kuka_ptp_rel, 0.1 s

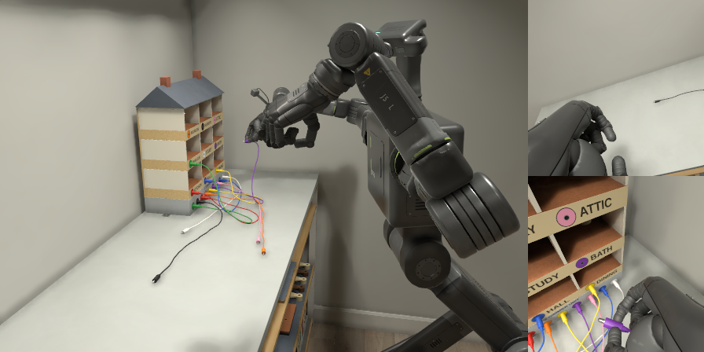R joints 94 94 -80 94 77 -66 81, 456 -582 201, 39 40 -83, 41 -88 -24, 0, tips 18 35 106, 19 56 108, 7 46 62, -10 43 56, -22 42 51. L joints 118 82 -58 116 107 -98 47, 334 325 401, 0 -29 -96, -100 0 0, 10, tips 17 -29 106, 18 -65 108, 6 -43 74, -10 -40 66, -21 -39 59. Torso joints 250. Base. Camera 365 1132 602, 2 -95 -30, -100 -2 -1

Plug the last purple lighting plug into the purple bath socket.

R: PTP_REL {A1 -0.32, A2 -2.50, A3 0.36, A4 -1.80, A5 -2.40, A6 -2.93, A7 6.51}
R: GRIP(0.0)
R: SET_thumb({thumb_x 0.5, thumb_y 1.0, thumb_z -1.0})
R: SET_index({index_x 0.5, index_y -1.0, index_z -1.0})
L: GRIP(10.5)
